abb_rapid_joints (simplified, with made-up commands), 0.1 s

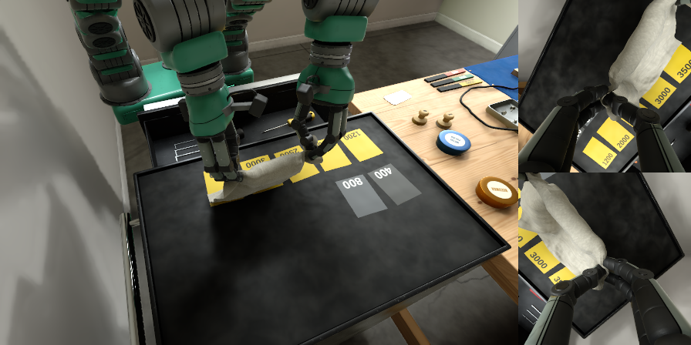R joints 3 15 -5 7 10 30 48, 788 -124 1117, 30 7 -95, 73 -66 18, 0, tips 0 -7 146, 12 4 148, -12 4 147. L joints -16 19 3 0 3 35 33, 812 33 1117, 26 -16 -95, -90 -39 -18, 0, tips 0 8 146, 12 -2 147, -12 -3 146. Camera 1060 -236 1474, -54 33 -77, 50 87 2
T_ROB_R: MoveAbsJ [3.3,14.5,-5.4,7.2,10.2,29.7,47.7], v10, fine, tool0;
T_ROB_R: g_MoveTo 0.0;
T_ROB_R: Set_thumb [0.0,-6.8,145.9];
T_ROB_R: Set_index [11.5,4.3,147.7];
T_ROB_R: Set_middle [-11.5,4.1,146.7];
T_ROB_L: MoveAbsJ [-16.0,19.2,3.2,0.4,3.3,34.7,33.2], v10, fine, tool0;
T_ROB_L: g_MoveTo 0.0;
T_ROB_L: Set_thumb [0.0,8.0,145.7];
T_ROB_L: Set_index [11.5,-2.5,147.4];
T_ROB_L: Set_middle [-11.5,-3.0,146.2];

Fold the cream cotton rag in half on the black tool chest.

T_ROB_R: MoveAbsJ [3.9,15.3,-5.8,7.5,9.3,27.1,47.0], v300, fine, tool0;
T_ROB_R: Set_thumb [0.0,17.5,131.4];
T_ROB_R: Set_index [11.5,-17.6,135.8];
T_ROB_R: Set_middle [-11.5,-13.2,136.8];
T_ROB_L: MoveAbsJ [-16.0,20.2,3.2,0.3,3.5,32.4,32.4], v300, fine, tool0;
T_ROB_L: Set_thumb [0.0,-16.3,131.4];
T_ROB_L: Set_index [11.5,18.0,136.0];
T_ROB_L: Set_middle [-11.5,13.6,137.2];
